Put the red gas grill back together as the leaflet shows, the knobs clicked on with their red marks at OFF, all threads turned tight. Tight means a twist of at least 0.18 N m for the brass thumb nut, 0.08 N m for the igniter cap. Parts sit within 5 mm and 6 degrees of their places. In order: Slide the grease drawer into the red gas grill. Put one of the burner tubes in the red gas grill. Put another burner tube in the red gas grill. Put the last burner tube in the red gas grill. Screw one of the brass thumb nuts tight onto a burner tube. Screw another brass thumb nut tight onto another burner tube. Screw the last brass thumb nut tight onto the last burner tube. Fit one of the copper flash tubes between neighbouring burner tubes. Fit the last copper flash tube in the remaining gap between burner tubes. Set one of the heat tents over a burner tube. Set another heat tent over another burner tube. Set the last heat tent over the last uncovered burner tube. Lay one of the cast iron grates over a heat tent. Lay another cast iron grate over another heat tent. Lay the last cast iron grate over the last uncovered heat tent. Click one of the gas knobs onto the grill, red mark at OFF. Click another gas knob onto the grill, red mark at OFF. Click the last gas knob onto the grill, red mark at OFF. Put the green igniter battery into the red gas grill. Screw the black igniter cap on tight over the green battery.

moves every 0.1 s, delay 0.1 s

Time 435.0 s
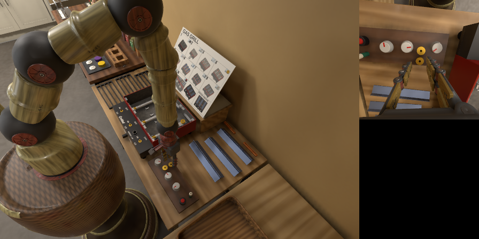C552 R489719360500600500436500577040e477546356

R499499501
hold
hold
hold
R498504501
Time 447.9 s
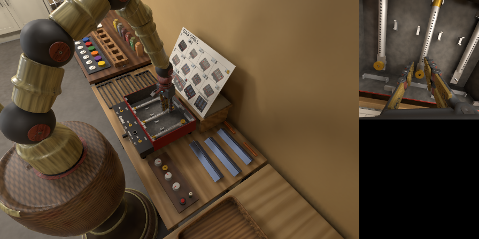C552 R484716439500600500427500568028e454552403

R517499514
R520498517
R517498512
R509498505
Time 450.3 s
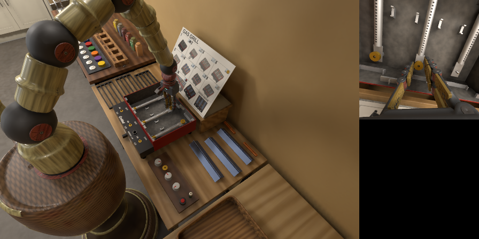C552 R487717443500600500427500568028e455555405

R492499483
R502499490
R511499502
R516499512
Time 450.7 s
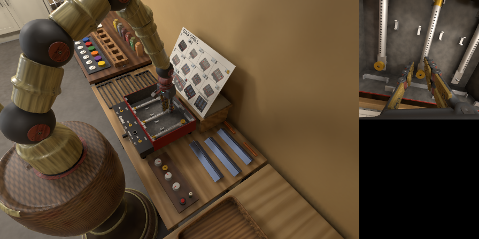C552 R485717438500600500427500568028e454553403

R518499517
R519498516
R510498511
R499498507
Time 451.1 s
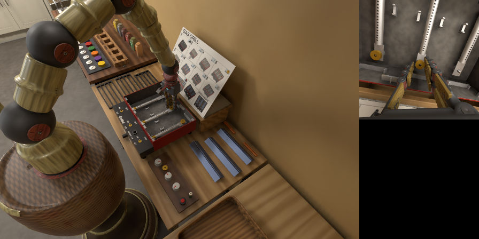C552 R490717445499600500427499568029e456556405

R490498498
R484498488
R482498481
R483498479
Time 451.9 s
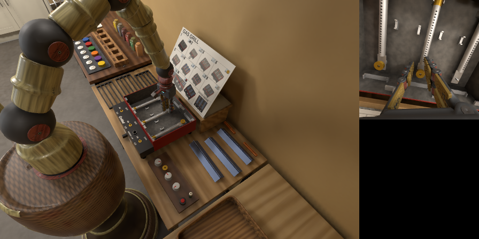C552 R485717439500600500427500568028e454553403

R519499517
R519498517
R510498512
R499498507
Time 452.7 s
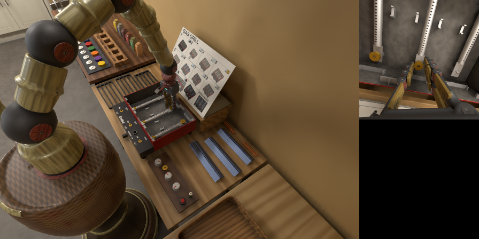C552 R487717443500600500427500568028e454555405

R492498484
R502498491
R511499502
R515500511
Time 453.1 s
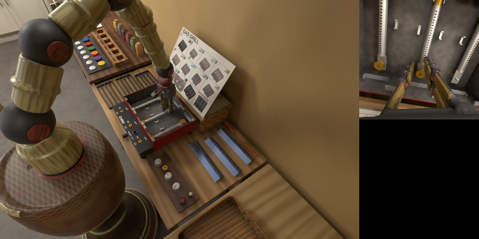C552 R485717439500600500427500568028e454553403

R519499517
R519499516
R514498509
R506498502
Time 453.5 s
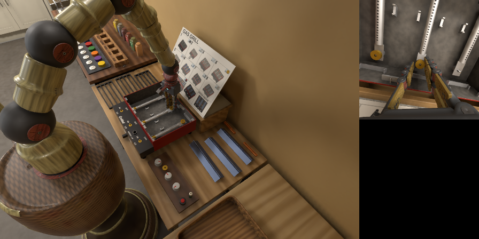C552 R490717445499600500427499568029e456556405

hold
hold
R499497501
R495497503
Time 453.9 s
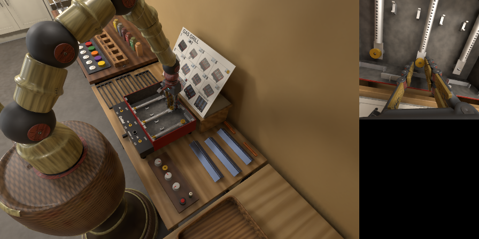C552 R490717445499600500427499568029e456557405

R490497498
R485499489
R482499481
R483499479
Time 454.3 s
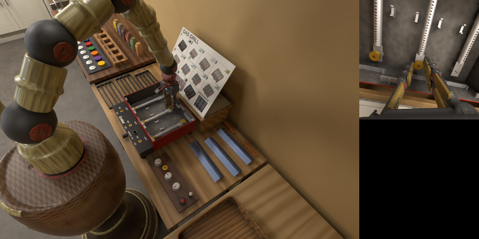C552 R488717444500600500427500568029e454555405

R490498482
R502498490
R511499502
R516499511
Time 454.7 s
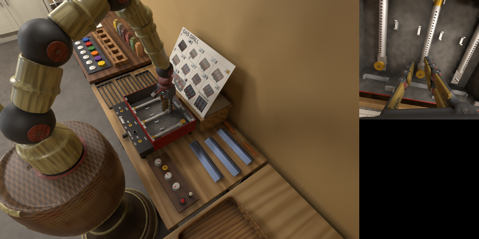C552 R485717438500600500427500568028e454553403

R519499518
R523497521501499498500
R512499511501492499500
R500499502501483498500
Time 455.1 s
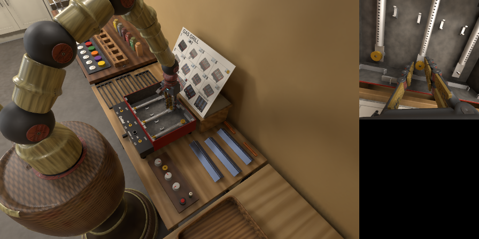C552 R489717444498600499425500567029e456557405

R498498499501471498500
R497499497500463499484
R498499498501473499500
R499499499501488499500
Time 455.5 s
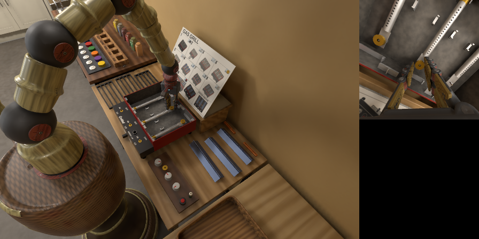C552 R489717444499600499405499532028e456556405

R499499499
hold
hold
hold
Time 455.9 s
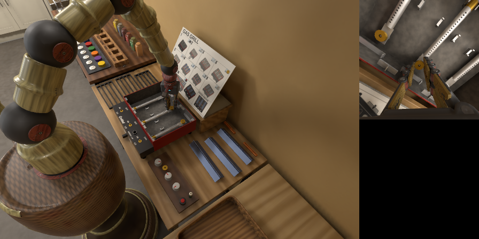C552 R489717444500600500404500528024e455556405

hold
R500499499500502500500
R500499499500512500500
R500499499500523501500
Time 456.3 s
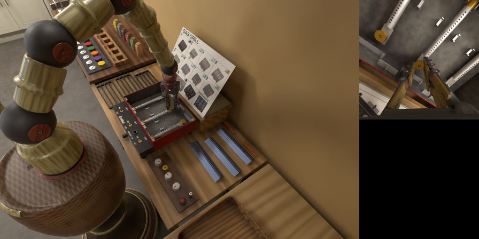C552 R489717444500600500404500530023e455556405

R499499499501532501500
R499499498501536500500
R499499499500536500500
R500498499500532500500
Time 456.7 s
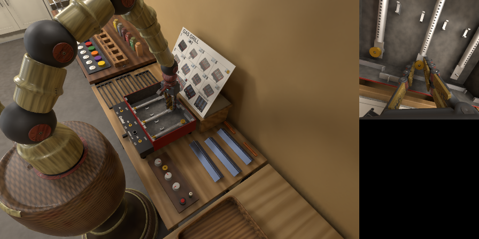C552 R489717444500600500425500566023e455556405

R500498499500520500500
R501498499501509500500
hold
hold
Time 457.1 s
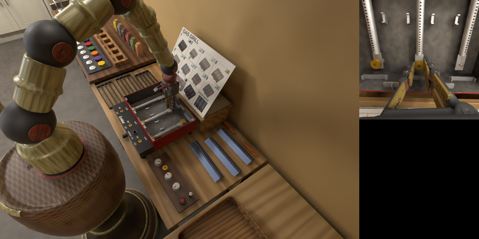C552 R489717444500600500442500581023e455556405

R501498499501511500500
R501498499501519500500
R501498499500517500500
hold
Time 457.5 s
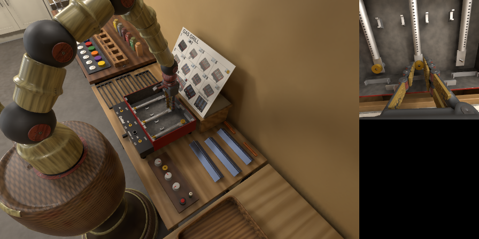C552 R489717444500600500454500589023e455556405

hold
hold
R501498499501502499510
R501498499501502499508
hold
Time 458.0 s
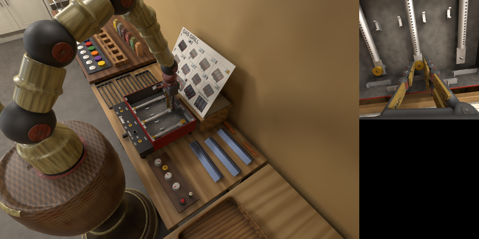C552 R489717444500600500457500590023e455556405

hold
hold
hold
hold
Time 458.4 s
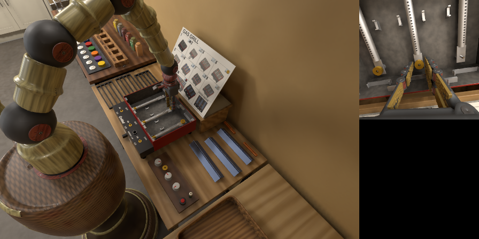C552 R489717445500600500458500591031e455556405

hold
hold
R500488498
R500477497500499500500
R500465493500495500500
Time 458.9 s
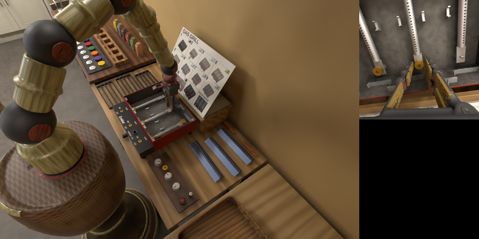C552 R489717444500600500458500591031e455555404

R499462484500489500509
R500464467500482500500
R500471450499477501500
R499480436499472501500
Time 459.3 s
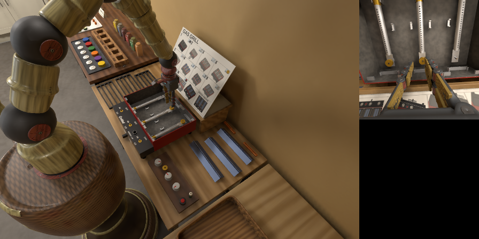C552 R489703439501600501446500584031e451544397

R499487430499468500500
R498492428499465500500
R496496428499463500500
R494499428499462500500
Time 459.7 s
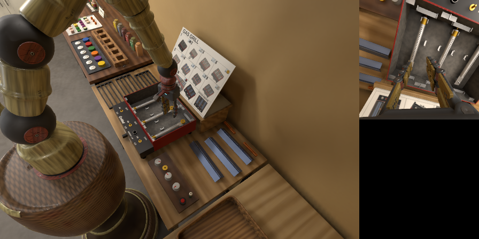C552 R489697412500600501416499555040e452534381

R492501428499462499500
R491504429499462499500
R490509429498463500500
R490518432498465500500
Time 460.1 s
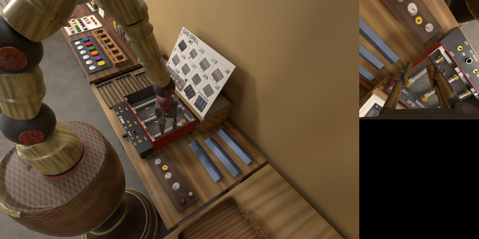C552 R486697385500600501400500505040e454530366

R490527437499468500500
R491536451499473499500
R494540465499478499500
R496536481499484499500
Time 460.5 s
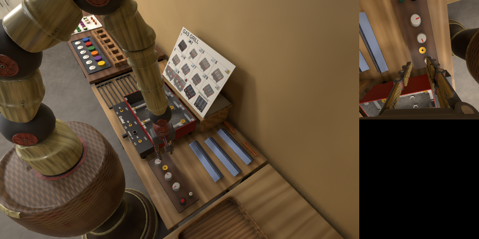C552 R483707360499600501407500462040e463535354

R498528491499489500500
R499516498
hold
R499498500500500499500
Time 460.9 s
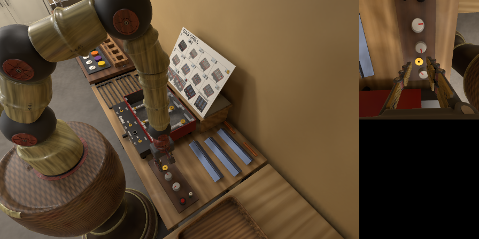C552 R482720355499600500415499447040e472546352

hold
hold
R499499500
hold
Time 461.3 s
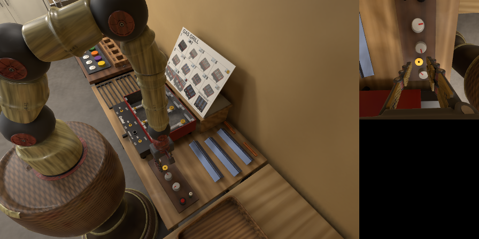C552 R482719355500600500415500447040e470546352

hold
hold
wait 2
R499498501
hold
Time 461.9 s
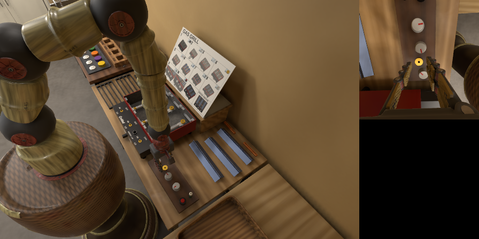C552 R482719355500600500415500447040e470546352

hold
hold
R498501501
R498504502
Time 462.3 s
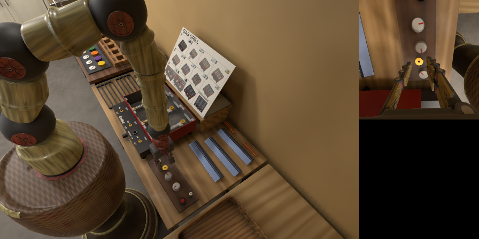C552 R482719355500600500415500447040e470546352

R498506502
R498506501
R498508500
R498511500
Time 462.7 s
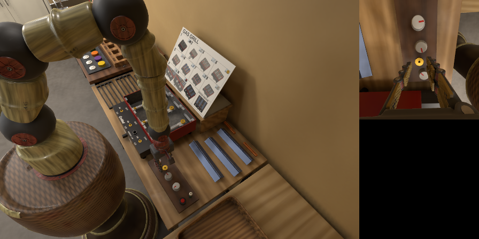C552 R482722356500600500415500447040e470549353

R499511499500501500500
R499509500
R499505500
R499503500500500500476
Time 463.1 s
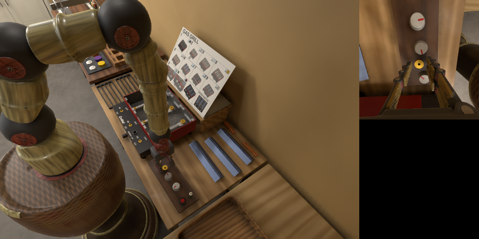C552 R482727356500600500415500448040e471553353

hold
hold
hold
hold
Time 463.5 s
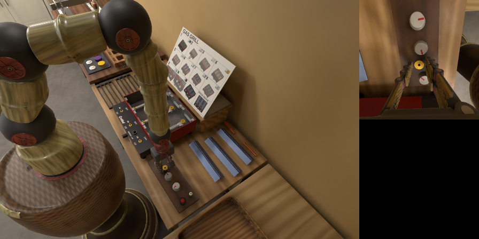C552 R482728356500600500415500448032e471555353

hold
hold
hold
hold
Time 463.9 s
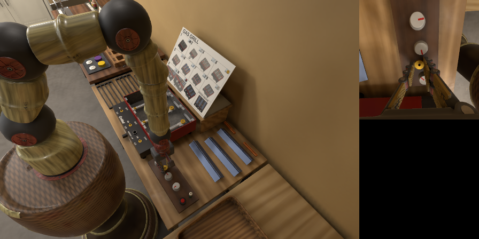C552 R482728356500600500415500448023e471555353

R498498500500500500490
hold
hold
hold
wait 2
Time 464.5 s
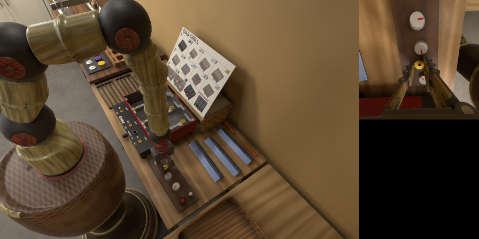C552 R481728356500600500415499448023e471554353

hold
R499487500
R499473501
R500455505500504499500
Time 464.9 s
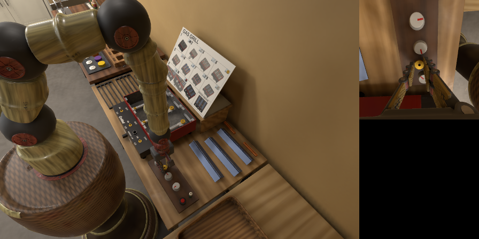C552 R482725356500600500415500448023e470553353

R497446512500508500500
R497445528500513500500
R495451544500515501500
R495462561501518501500
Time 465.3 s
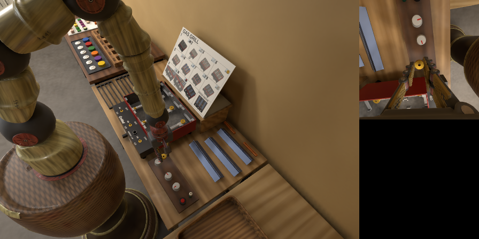C552 R481705363501600499409501459023e458536354

R495472572501521501500
R494482577501523501500
R493487578501523501500
R492492578502522501500
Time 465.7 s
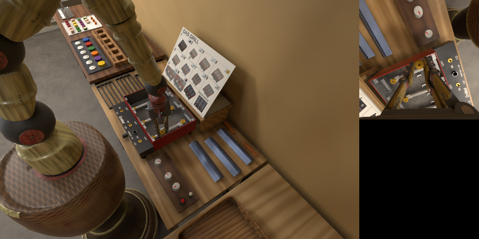C552 R479695391500600498401500486023e446529367

R493495578502522500500
R493497579502520500500
R494498579502518500500
R494501579502512501500
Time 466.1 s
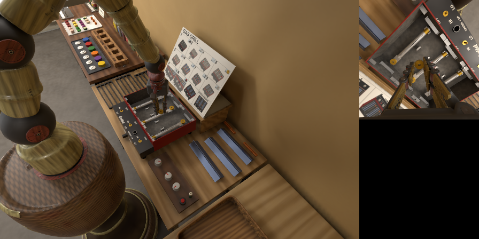C552 R476694422501600499401501515023e441532382

R494504578502507501500
R494510577
R494516574501501500500
R495525561
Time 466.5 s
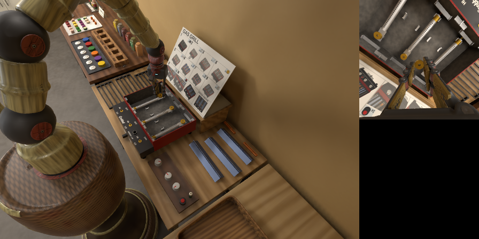C552 R474697452500600499403500524023e439541398

R496531547
R497532527
R499526513
R500515503
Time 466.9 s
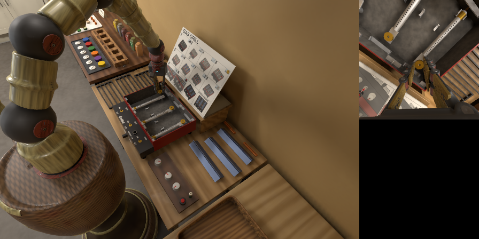C552 R472709469500600498403500524023e439555412

hold
hold
hold
hold
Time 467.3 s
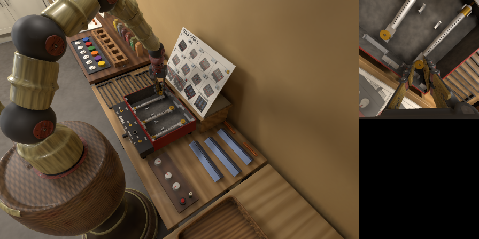C552 R472711470500600500403500524023e440558414

R500499499
hold
R500499497
hold
hold
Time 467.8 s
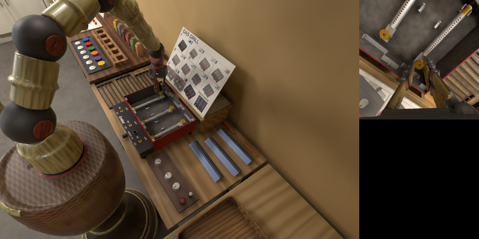C552 R472712470500600499403500524023e440559414

hold
R503500500501501500500
R504501500
R504502499
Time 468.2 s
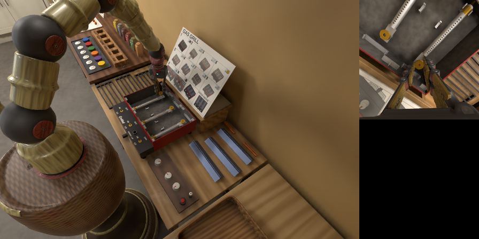C552 R473712470500600500403500525023e440559414

R501503499
R500506499
R499508499
R500507498
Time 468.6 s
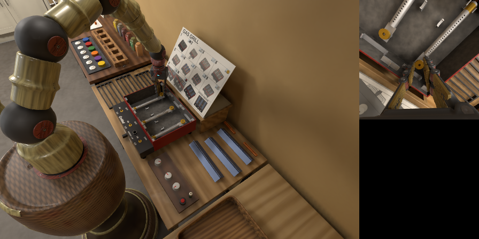C552 R474715470500600500403500525023e441561415

R500504499500504500500
R501501499500523500500
R500502499500545500500
R500501498501558500500
